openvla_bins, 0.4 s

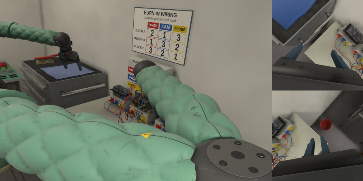R 107 116 739, 36 84 42, 13 39 -91, 20. L -407 -147 1258, 6 67 74, 96 16 -22, 96. Base. Camera 1476, 6 -92 -39

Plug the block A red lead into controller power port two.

128 128 128 128 128 128 47 107 128 139 127 121 126 249 128 128 128
